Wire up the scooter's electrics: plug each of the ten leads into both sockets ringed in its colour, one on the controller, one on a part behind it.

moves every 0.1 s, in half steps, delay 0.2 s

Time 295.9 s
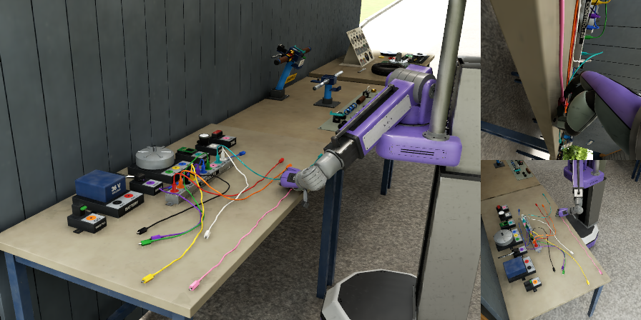C521 R550699694531559575410493543001t515534604i518563605m506536587r491531578l482532570e578657660

Ri501497498m500500499r500500499
Rt503502498i501494497m500499496r500499496l501500498
Rt503505497i502492496m500498496l502499496
Rt503505498m500498496r500499496
R502502501t502505498m500498496r500499496l502499496
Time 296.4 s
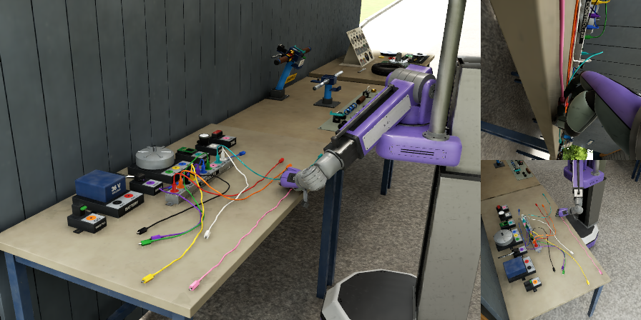C521 R550699694531559575410492543000t515534603i518563604m506536585r491531578l482532569e578657660

Ri501492497m500498496r500499496l501499496
Rt502506498m500499496r500499496l501499496
R502500501m500499496r500499496l501500496
R502490501m500499496r500499496
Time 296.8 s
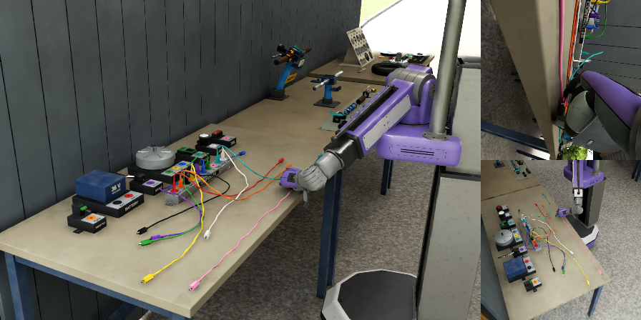C521 R550699694531559575410492543000t516535603i519562604m507533580r492530573l484530564e578657660

R502480501m500499496r500499496l500500498
R502472501t501505497i501494497m500499496r500499496l500500498
R502472501t500503498i500497499m500500496r500500496
R500482500t500502498i500498499m500501498l500501500
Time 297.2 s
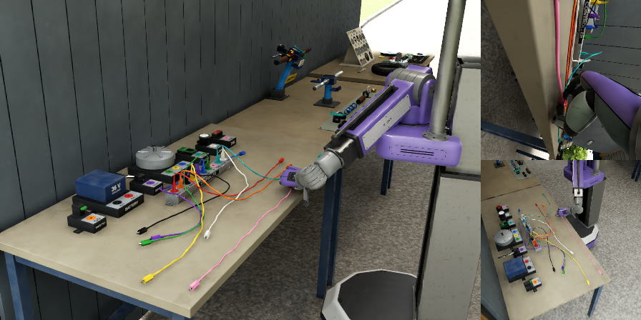C521 R550697694531559575410493543000t517535604i519561604m507532575r492529569l484530559e579655660

R500492500m500501501l500501502
R502498501r500501499l500501503
Rm500500502r500501500
Rt500503498i501496498m500500502l501500503
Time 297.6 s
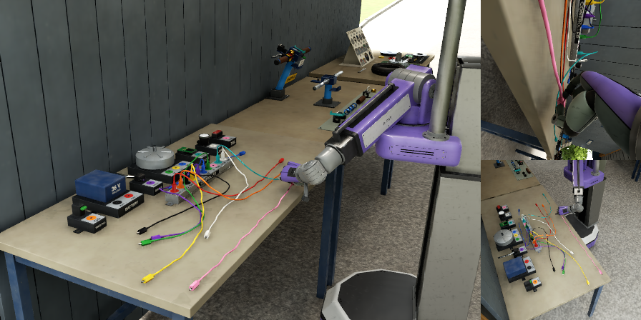C521 R550693693532559575410493543000t517535604i518561604m507533572r492529566l483531558e579652660

R502494501t500506496i501493496l501500502
R499488502t500509495i502490495m500500499r500500497l501500500
R498480503m500500497l501500499
R494476505t501510495m500500497r499500496l500500498
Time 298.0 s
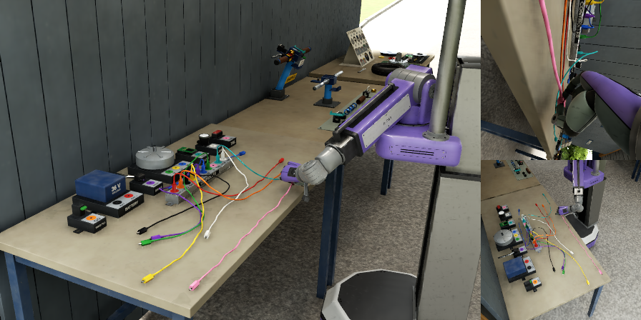C521 R550693693532558575410493543000t517535604i519561604m507533574r492530568l483531560e579652660

R485476509t501510494m500500497
R473478515
R460480522r500500498l501500500
R448480528
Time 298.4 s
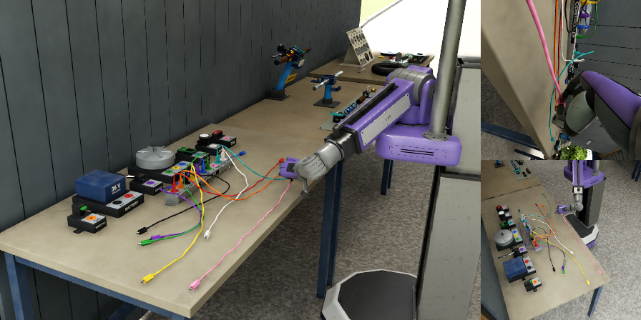C521 R549689694532559575410493544000t517535604i519560603m507533571r492529565l483531557e578648660

R435478536
R427478540499498502500t501511493i502491496
R419474543492496501500t501513491i502489494
R416472544480494503500t501515490i502487493
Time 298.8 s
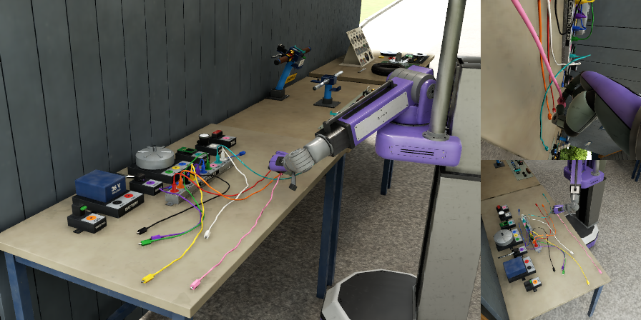C521 R538685699532558575410493544000t517535604i519560603m507533570r492529564l483531557e568645664

R416472547465490503500t502517488i502485491
R416474547451486505500t502519487i503484490
R419474546436482504500t503521485i503483489
R416472547426478504500
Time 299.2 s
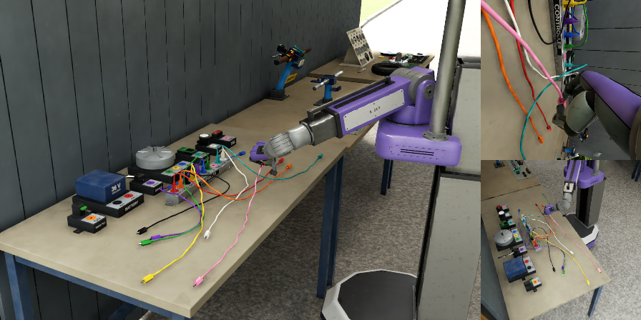C521 R520680707530568567409499541000t516536604i519559603m507533570r492529564l483531557e554636675

R416472547424478507500t503521484
R415472545421478507500
R415472545422480506500
R416472547422480506500t504521485i504480485
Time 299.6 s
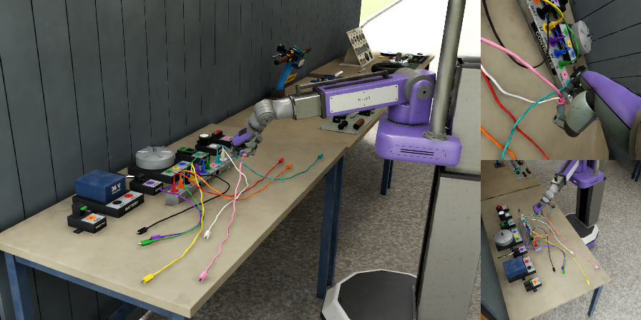C521 R502676715523593530404515525000t516536604i520559603m507533570r492529564l483531557e543620701

R421476543421480507500
R431480538421480507500
R443492532430482506500
R456508524441484505500
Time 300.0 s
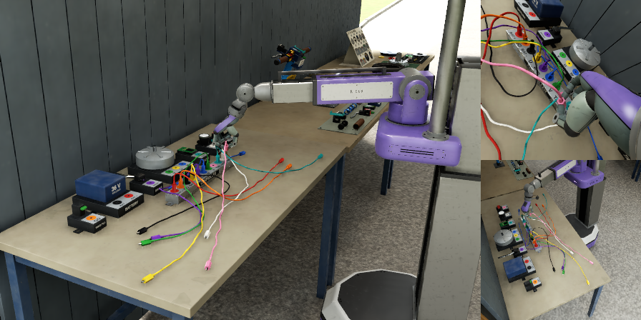C521 R485671722521596481402521501000t516536605i519559603m507533570r492529564l483531557e527616732

R472528516458490503500
R481544511473494502500
R494552505484498501500
R499550502
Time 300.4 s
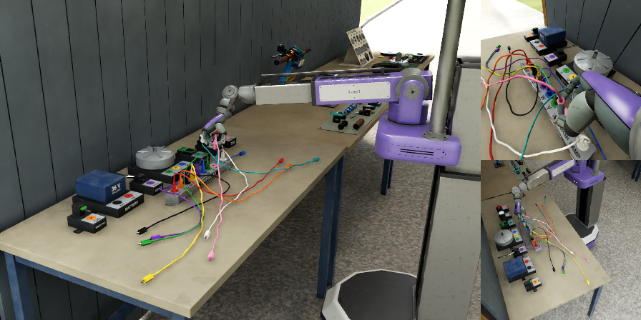C521 R475672725523581446403515482000t517536605i519559603m507533570r492529564l483531557e514626754

R503534500499500502500
R503522500
R503510500
Rt503520486i504482487l501500500
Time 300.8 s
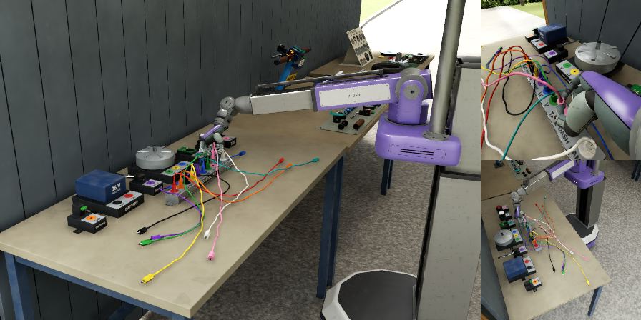C521 R473682726524577441403514480000t517536605i519559603m507533570r492529564l483531557e512637758

Rt503522485i504481486
hold
R503498500498500499500
R503500500494500498500t504522484
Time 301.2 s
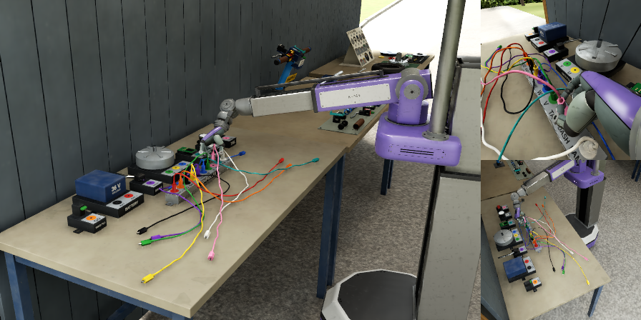C521 R473683726523577441403514479000t517536605i519559603m507533570r492529564l483531556e512638757

R503502502488500499500
R505506504487500497500
R505510504487500497500
R503512502491502498500
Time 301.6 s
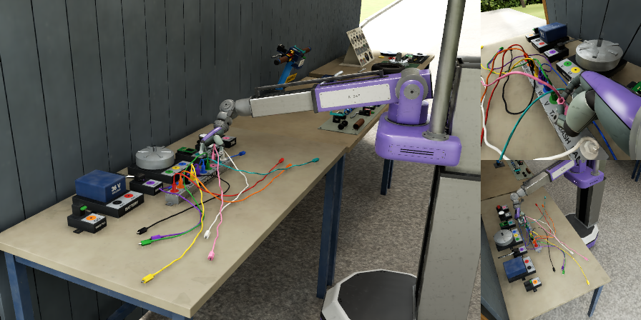C521 R473684726524575438403514479000t517536605i519559603m507533570r492529563l483531556e512639759

R503512500
R504510501
hold
R503504502
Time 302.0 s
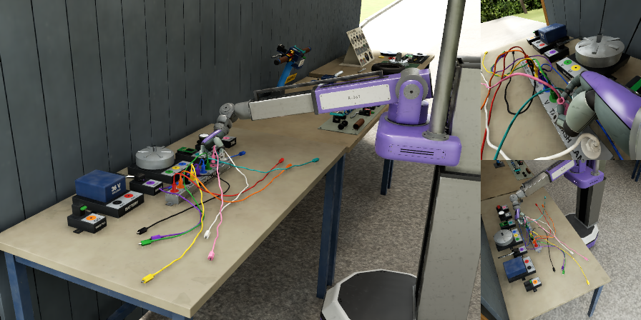C521 R474686726525571434403514479000t517536605i519559603m507532569r492529563l483531556e511643761

R502504501
R500504500
R500504497
R502506497
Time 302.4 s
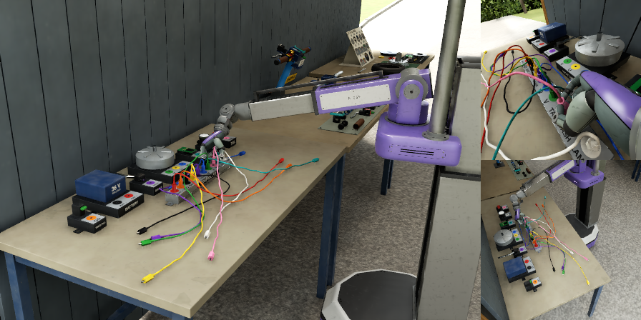C521 R474687726525571434403514479000t517536605i519559603m507532568r492529563l483531556e511643761

R504506498
hold
hold
R503510500t504527478i505477480
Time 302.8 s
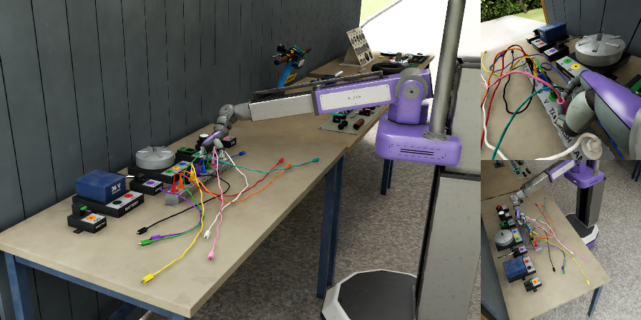C521 R474687726525571434403514479000t518536605i519558603m508532568r492529563l483531556e511644760

R504516501t504528477i506476479
R504520501t504528476
R503522500
R504524498
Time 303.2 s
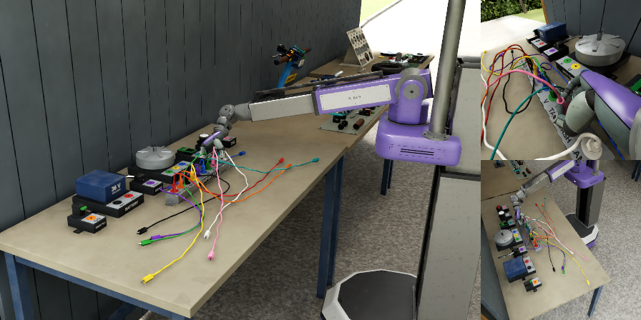C521 R474687726525571434403514479000t518536605i519558603m508531567r492529563l483531556e511644761

R504526498
R507524498
hold
R507518498496498499500
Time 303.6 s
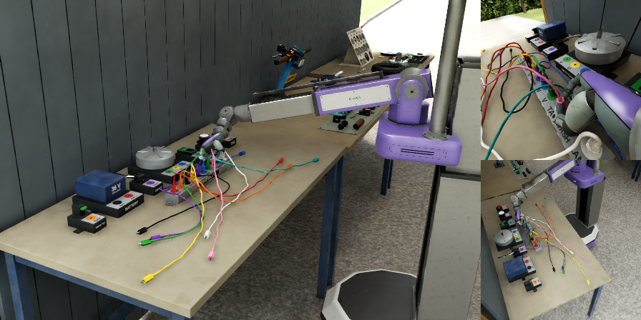C521 R473689726525571435403514479000t520536605i519558602m509530565r492529564l483531556e511646760

hold
hold
R504510498
R504502498497500500500
